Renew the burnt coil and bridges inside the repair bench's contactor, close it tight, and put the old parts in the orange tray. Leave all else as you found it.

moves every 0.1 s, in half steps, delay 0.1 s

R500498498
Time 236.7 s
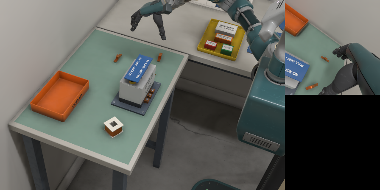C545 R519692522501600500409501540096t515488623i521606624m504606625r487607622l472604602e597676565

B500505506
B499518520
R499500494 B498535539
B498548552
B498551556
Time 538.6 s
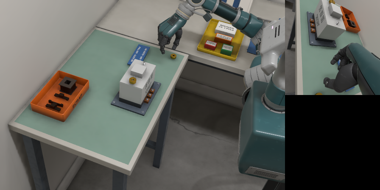C545 R543723540500600499421499438022t515521624i515573625m506543574r490540566l478539559e634700539

R527546543502444500500
R515536522502462500500
R506518508502480500500
hold
hold
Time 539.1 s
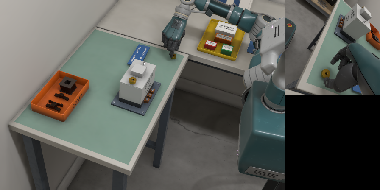C545 R549734551500600499455499411022t515521624i515573625m506543574r490540566l478539559e630695541

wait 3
R501496496
hold
hold
R502500499
R502512499
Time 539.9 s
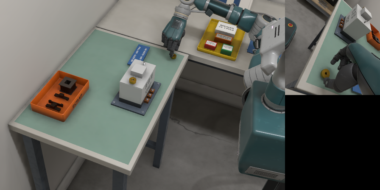C545 R549734551500600499455499411022t515521624i515573625m506543574r490540566l478539559e630695541

R504522501
R504526501
R502522499e500490502
R503512497
hold
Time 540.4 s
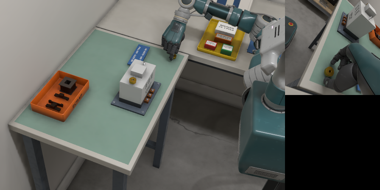C545 R549739551500600499455499411022t515521624i515573625m506543574r490540566l478539559e630695541

hold
R500498498
Rt500503500i500498500
R500500500t500505500i500496500
Rt500505500
Rt500505500i499496500
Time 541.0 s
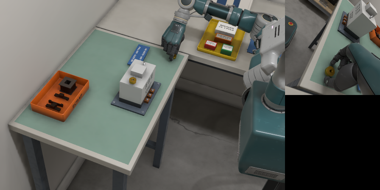C545 R549739551500600499455499411018t515524624i515570625m506543574r490540566l478539559e630694541

Rt500505500i499496500
Rt500504500i500496500
Rt500505500i500495500
Rt500499500i500497500
Rt501505499i501495499
